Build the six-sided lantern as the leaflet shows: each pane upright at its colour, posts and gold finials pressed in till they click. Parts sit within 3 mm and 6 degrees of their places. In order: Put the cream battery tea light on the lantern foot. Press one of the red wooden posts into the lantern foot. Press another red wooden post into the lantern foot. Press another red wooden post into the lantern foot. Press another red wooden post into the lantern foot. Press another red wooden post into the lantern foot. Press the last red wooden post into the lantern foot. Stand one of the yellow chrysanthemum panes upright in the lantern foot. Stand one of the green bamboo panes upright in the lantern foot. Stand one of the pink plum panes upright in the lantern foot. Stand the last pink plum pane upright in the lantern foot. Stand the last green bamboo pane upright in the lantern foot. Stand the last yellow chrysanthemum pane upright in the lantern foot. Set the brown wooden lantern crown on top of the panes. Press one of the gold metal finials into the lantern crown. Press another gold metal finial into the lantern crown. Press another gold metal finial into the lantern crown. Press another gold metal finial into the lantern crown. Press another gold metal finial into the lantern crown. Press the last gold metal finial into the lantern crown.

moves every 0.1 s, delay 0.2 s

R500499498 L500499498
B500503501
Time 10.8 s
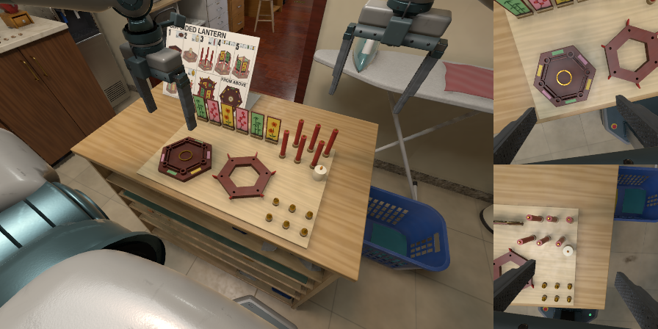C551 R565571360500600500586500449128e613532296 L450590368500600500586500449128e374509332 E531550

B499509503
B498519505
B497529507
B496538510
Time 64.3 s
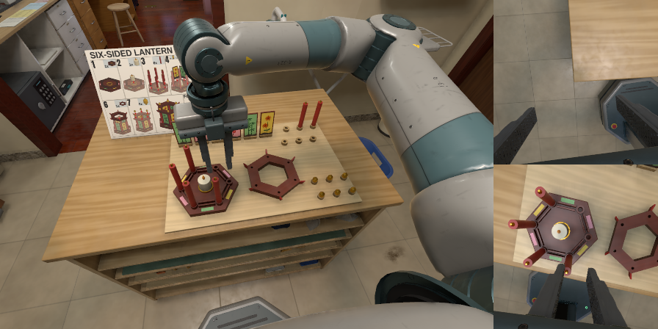C551 R486599340500600500597500525035e570542361 L371590294500600500597500525128e343509215 E486550

R545492551e545499490
R545496551
R545499551
R545502551
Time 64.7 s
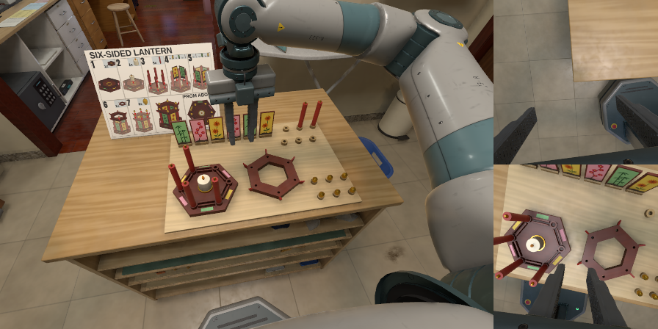C551 R498594355500600500597500525035e582542359 L371590294500600500597500525128e342509215 E486550

R545504551
R545506552
R545508551
R545510551
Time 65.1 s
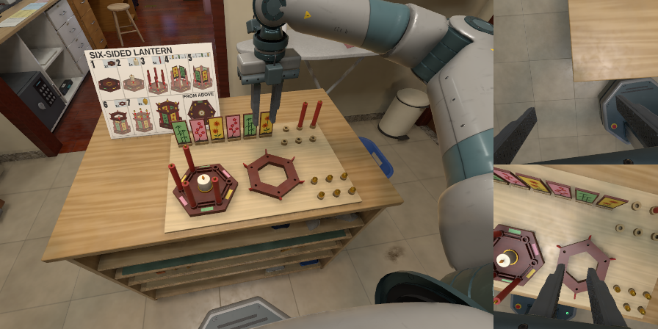C551 R515595375500600499597501525035e597544354 L371590294500600500597500525128e342510215 E486550

R545511551
R545512551e513504494
R544513550
R543514550
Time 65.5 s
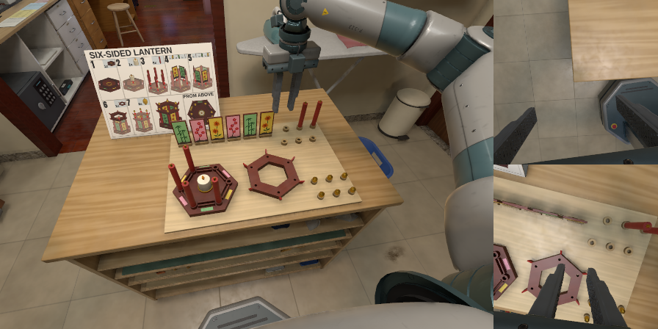C551 R530598392500600499597501525035e603546351 L371590294500600500597500525128e342510215 E486550

R541516548
R538517545
R531516536
R522514526
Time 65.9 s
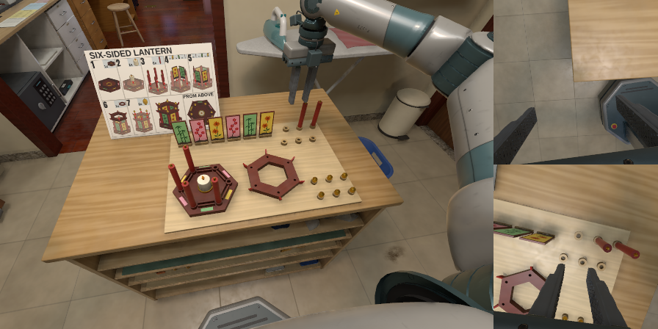C551 R542603407500600499597501525035e605548351 L371590294500600500597500525128e342510215 E486550

R512509515
hold
hold
hold
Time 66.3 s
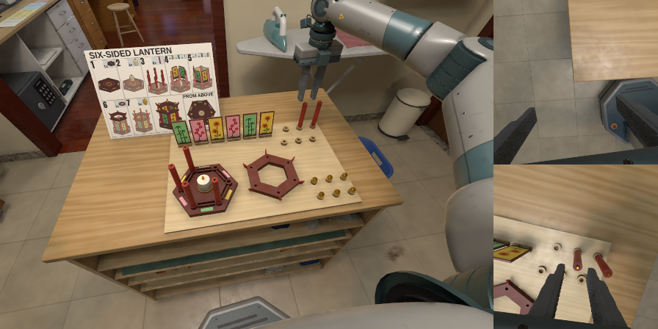C551 R551608418500600499597500525035e603550351 L371590294500600500597500525128e342510214 E486550

hold
hold
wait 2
R500499499
hold
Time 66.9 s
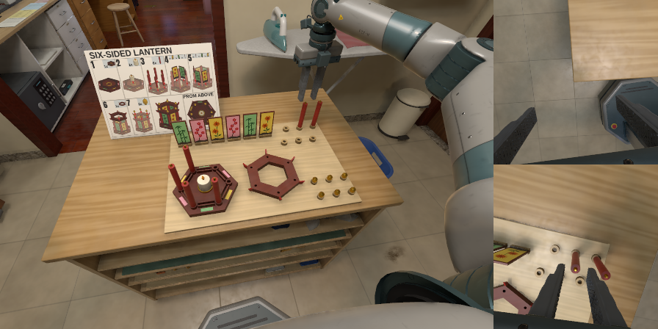C551 R551608418500600500597500525035e603550351 L371590294500600500597500525128e342510215 E486550

hold
R500513499
R500527499
R501536499
R501533499
R501521499
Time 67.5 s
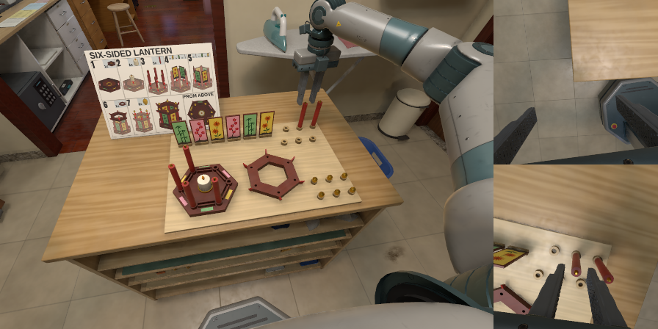C551 R551615418500600500597500525035e603553351 L371590294500600500597500525128e342510215 E486550

hold
hold
R500499499500500500464
hold
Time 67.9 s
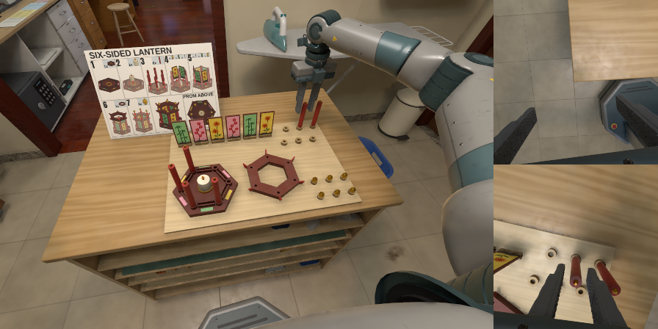C551 R551621418500600500597500525035e604556351 L371590294500600500597500525128e342510214 E486550

hold
hold
R501498499
R501488499
R499477498
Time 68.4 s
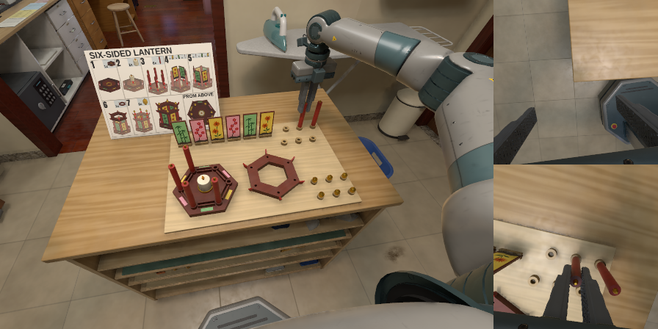C551 R551621418500600500597500525015e603556351 L371590294500600500597500525128e342510215 E486550

R494470494
R485471488
R472476479
R460481471
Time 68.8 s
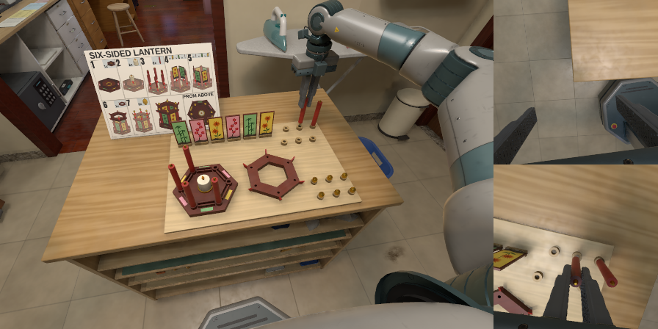C551 R549613417500600500597500525015e603552351 L371590294500600500597500525128e342510215 E486550

R452487465
R449491462
R448494461e480497509
R448496461e477497508
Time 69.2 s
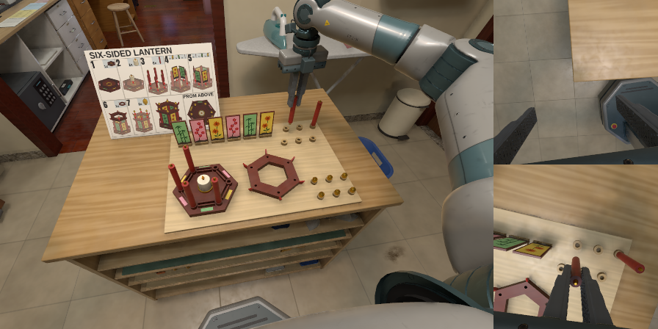C551 R535608407501600501597499525015e600550353 L371590294500600500597500525128e342509215 E486550

R447497461
R448498461
R447499461
R448501461
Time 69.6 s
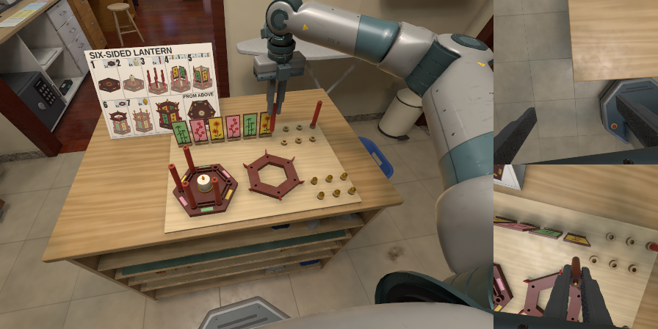C551 R516606394501600500597499525015e592549356 L371590294500600500597500525128e342509215 E486550

R448502461
R448503461
R448504462
R449505462
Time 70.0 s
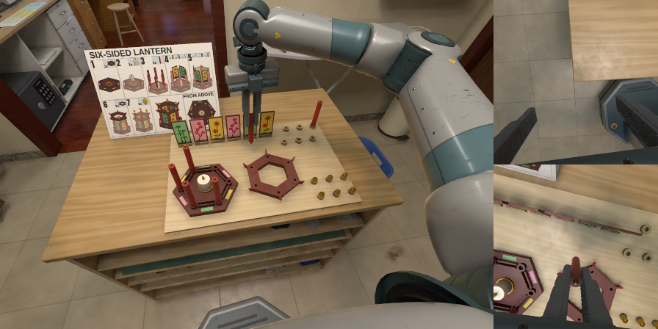C551 R498607381501600500597499525015e580550359 L371590294500600500597500525128e342509215 E486550

R452506464
R456507467
R465508474
R475508481
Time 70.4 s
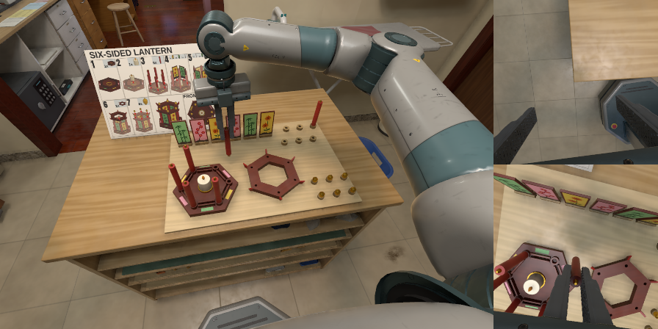C551 R482609369501600500597499525015e566551361 L371590294500600500597500525128e343509215 E486550

R487506489
hold
hold
hold
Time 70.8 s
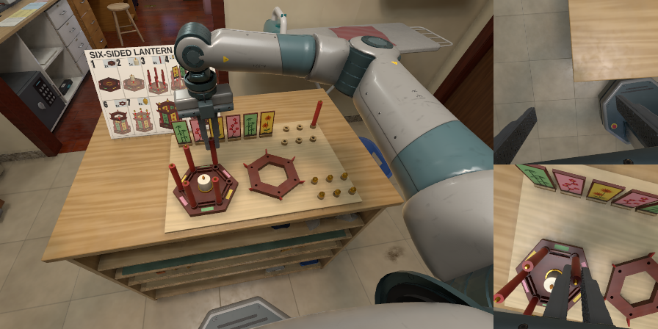C551 R475612364500600500597500525015e559553362 L371590294500600500597500525128e343509215 E486550

R501499499
hold
R501500499
R501502499
R501506499
R501509500
